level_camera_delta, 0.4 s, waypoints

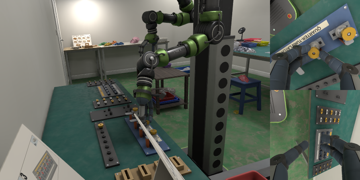R 52 201 1296, -42 88 -22, -78 -48 -40, 26, tips 0 -22 145, 12 21 147, -12 21 147. L 22 380 741, 2 100 3, -35 4 -94, 16, tips 0 16 145, 12 -17 147, -12 -16 147. Base. Camera 450, -2 31 95, 100 6 0

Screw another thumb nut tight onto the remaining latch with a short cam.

R500500500500500500499i500500500m500500500 L499499500499558502485t500492497i500508498m500506498 B500500500
